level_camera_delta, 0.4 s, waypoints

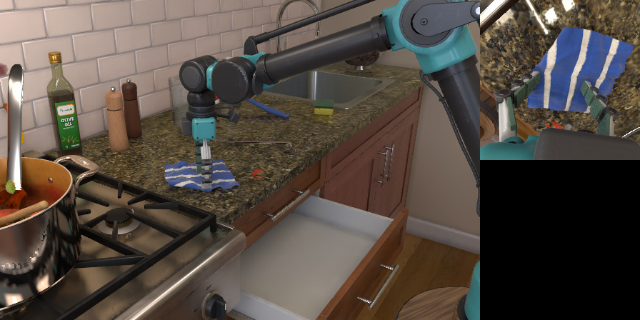R -89 492 1044, -1 100 1, -21 -1 98, 91. Camera 1414, 0 39 92, 100 0 0

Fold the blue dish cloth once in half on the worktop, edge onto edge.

R523502479499464499498
